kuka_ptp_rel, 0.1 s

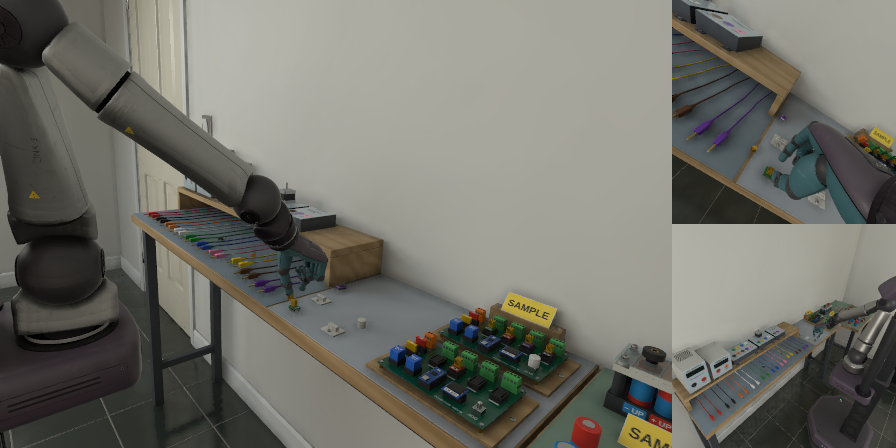R joints 105 19 79 126 27 22 -54, 424 -115 53, 5 17 -98, 100 4 6, 7, tips 15 31 125, 16 62 126, 6 44 74, -10 40 66, -21 39 60. Torso joints 536. Base. Camera -24 -720 375, 65 72 -24, 75 -66 6

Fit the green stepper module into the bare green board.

PTP_REL {A1 -1.05, A2 0.06, A3 -0.93, A4 0.25, A5 -0.12, A6 -0.79, A7 0.49}
GRIP(6.9)
